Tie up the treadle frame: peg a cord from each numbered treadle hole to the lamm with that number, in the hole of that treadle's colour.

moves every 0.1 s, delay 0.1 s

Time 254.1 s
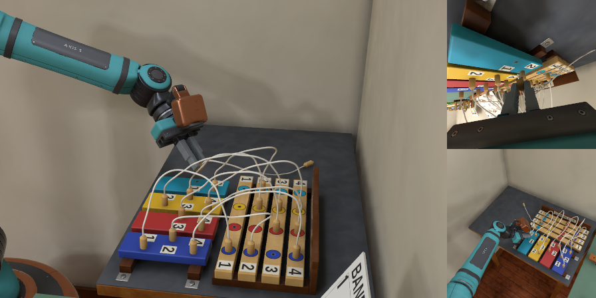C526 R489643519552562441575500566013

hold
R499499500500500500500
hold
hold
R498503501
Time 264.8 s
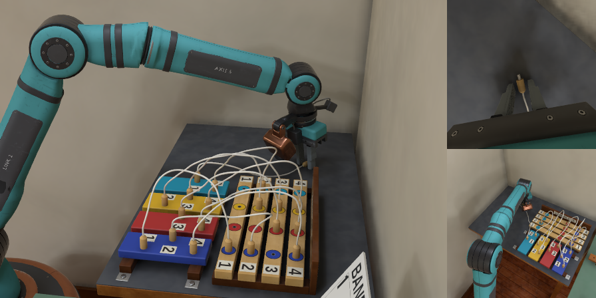C526 R555661558513598511565500424027

hold
R499497500
R499489500
R499480500
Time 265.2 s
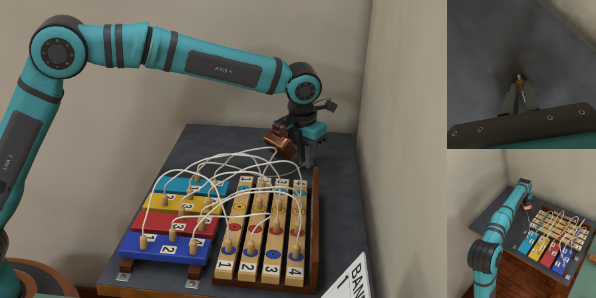C526 R555661558513599511565500424013

R498473501
R498472501
R499479501
hold
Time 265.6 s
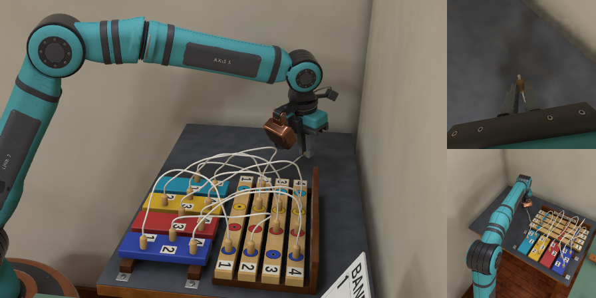C526 R555652558513599511565500424013

hold
hold
R498498500
hold
hold
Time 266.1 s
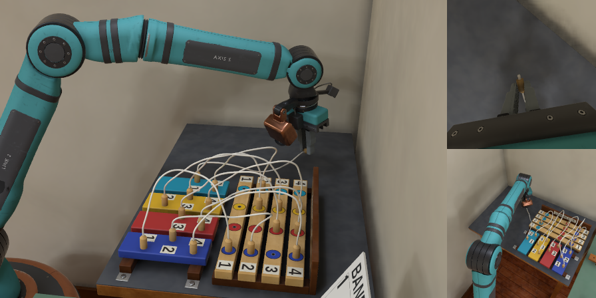C526 R555651558513599511565500424013

R497487498498499502500
R495476496496496505500
R490466491493493508500
R485465486490491510500
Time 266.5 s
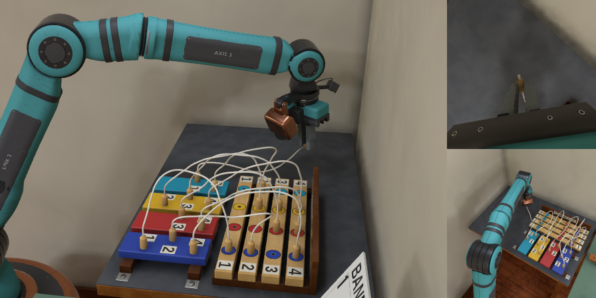C526 R554646557509599508567500426013

R480467481488489512500
R477471478486489512500
R474477475485488512500
R473482473485488512500
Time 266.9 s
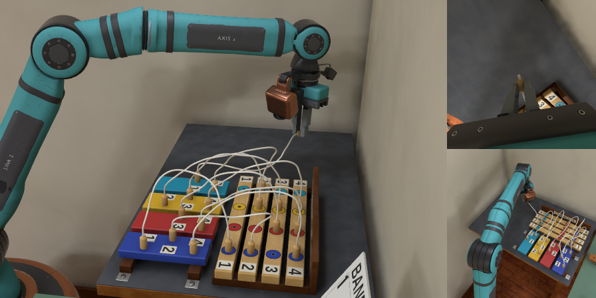C526 R547635549494599492577499437013

R471488471485488511500
R470492469484489511500
R468495468484489510500
R468497467483488509500
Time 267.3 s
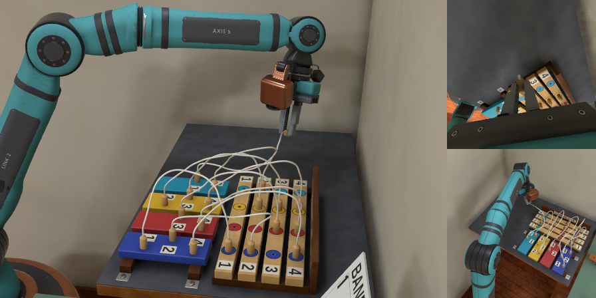C526 R536631538483595472586500449013

R468499467483488508500
R467499467483488508500
R467499467483488508500
R468500468483488507500
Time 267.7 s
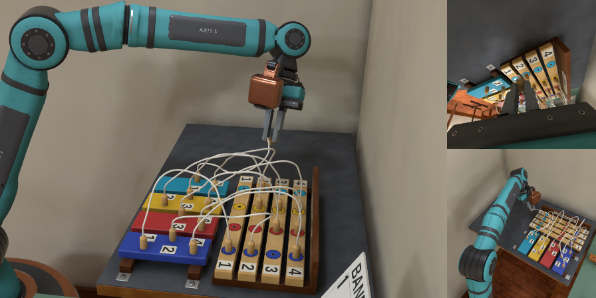C526 R525631526480585451592500462013

R469503468482488506500
R470507469482488505500
R475517471483489504500
R480525475485490503500
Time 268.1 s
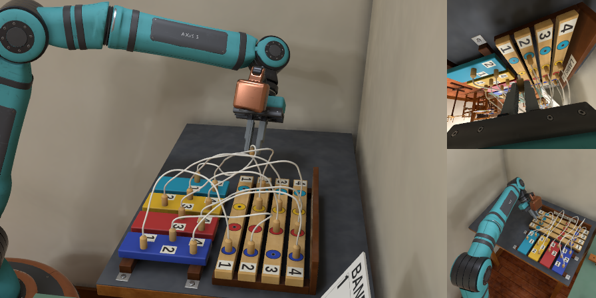C526 R515634515483571432597500476013

R488529481488493502500
R493526488492495502500
R497516494496497501500
R499507498
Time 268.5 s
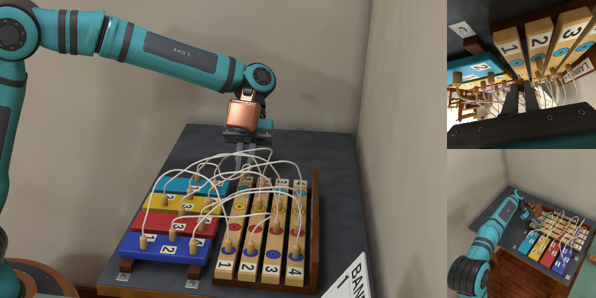C526 R512643510486562423599500483013

hold
hold
hold
R499503501
R499507502
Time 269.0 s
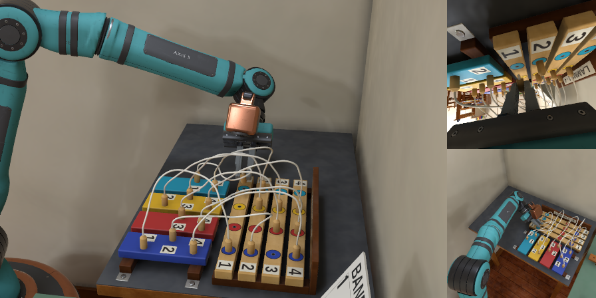C526 R512644509487562422599500484013

R499510502
R499509501
R499506499
R498504498
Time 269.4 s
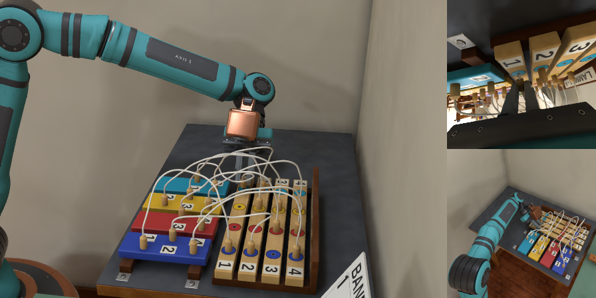C526 R512648510487562422599500484013

R498502500
R499502502
R499503503
R499502504
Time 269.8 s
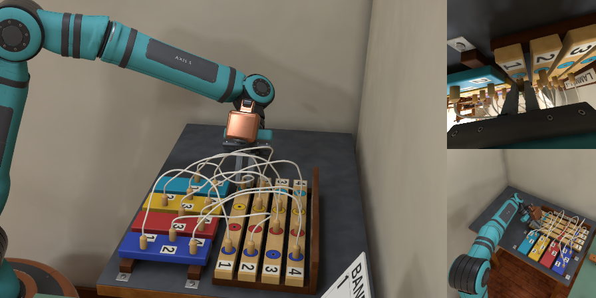C526 R512649510487561422599500484013

R499501505
R500501506
R500501507501500500500
R500500508
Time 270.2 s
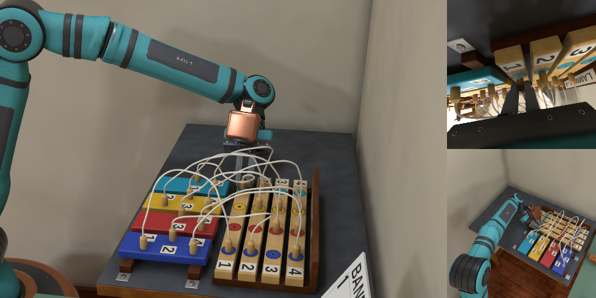C526 R512649510487561422599500483013

R500500509
R500501508
hold
R499501503
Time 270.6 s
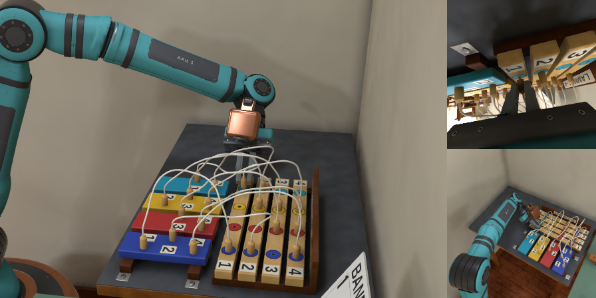C526 R512649512487560421599500484013

R499500501
hold
hold
hold
R499500504
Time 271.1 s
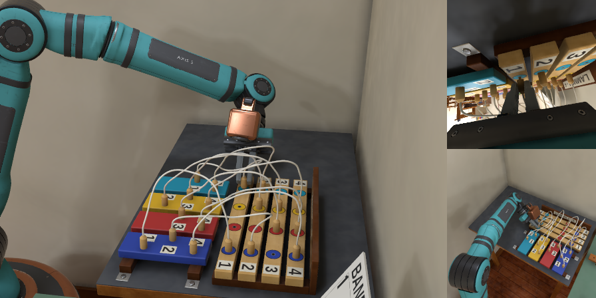C526 R513649512487561422599500484013

R499500506
R499500505
R499501502
R499503500
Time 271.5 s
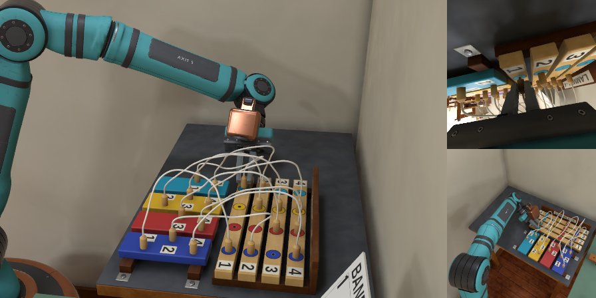C526 R513649513487561422599500484013

R499507500
R499510500
R499512500
hold
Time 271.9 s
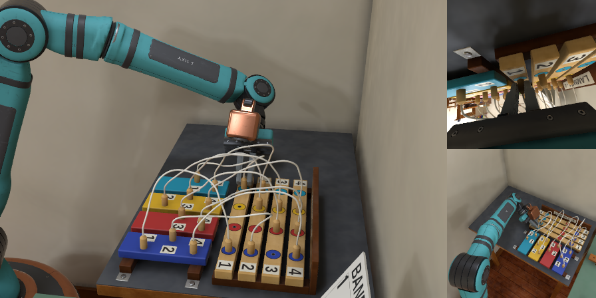C526 R513650513487561421599500484013

hold
hold
hold
hold
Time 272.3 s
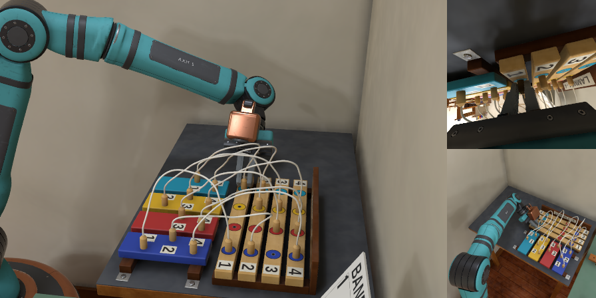C526 R513650513487560421599500484013

hold
hold
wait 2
R498502500
R498497500
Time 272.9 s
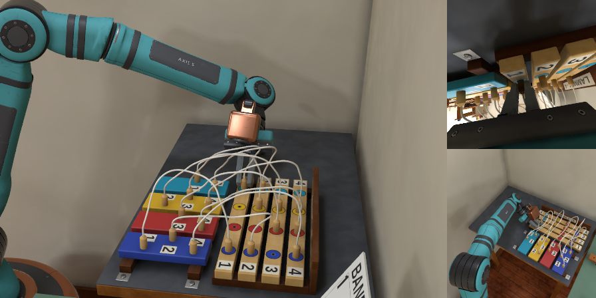C526 R513650513487560421599500484013

R498496500
hold
hold
hold
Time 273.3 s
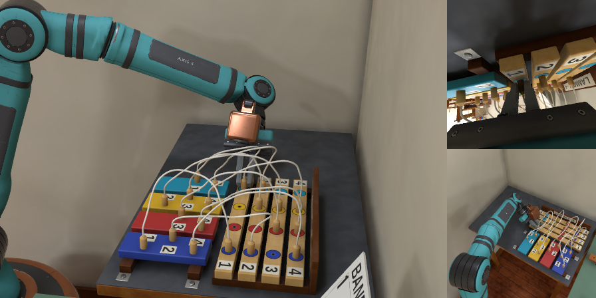C526 R513650513487562423599500484013

hold
R498496501499500500511
hold
hold
R499498500
